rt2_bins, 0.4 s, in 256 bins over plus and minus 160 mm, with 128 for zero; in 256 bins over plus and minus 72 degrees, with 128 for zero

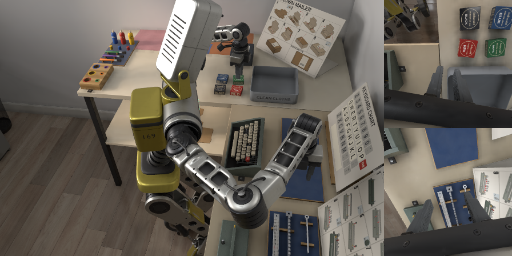R 393 -276 180, 0 0 -100, 96 -27 0, 60. L 319 343 144, 0 -1 -100, 50 87 0, 20. Base. Camera 73 -932 1051, 1 73 -69, 99 -7 -7

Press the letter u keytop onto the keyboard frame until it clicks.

0 128 128 128 128 128 128 117 180 71 117 128 129 108 209 128 128 128
